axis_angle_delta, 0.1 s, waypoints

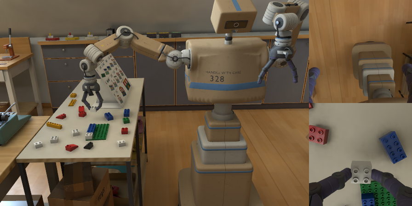R 129 -725 76, 1 0 -100, 11 99 0, 25, tips 0 -20 145, 0 21 146. L 389 129 292, 0 0 -100, 0 -100 0, 126, tips 0 75 146, 0 -74 147. Base. Camera 1535 -359 666, -93 -2 -38, -1 100 -3

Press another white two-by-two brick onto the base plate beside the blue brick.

right position: 4.3 0.6 -0.2; rotation: 0.01 0.00 1.00 5.0; gripper: 1.0; thumb: 0.0 2.2 -0.9; index: 0.0 -3.3 -1.6
left position: 0.0 0.0 0.0; rotation: -0.69 -0.72 0.09 0.1
